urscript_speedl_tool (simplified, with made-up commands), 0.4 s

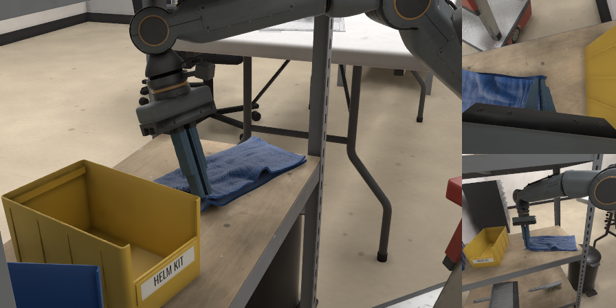R -57 429 832, 26 95 -19, -69 4 -72, 5. Camera 1039, 0 40 92, 100 1 0

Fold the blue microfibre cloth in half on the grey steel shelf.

speedl(in_tool([-0.013, 0.000, 0.041, -0.11, 0.00, -0.04]), a=5)
rq_move(217)
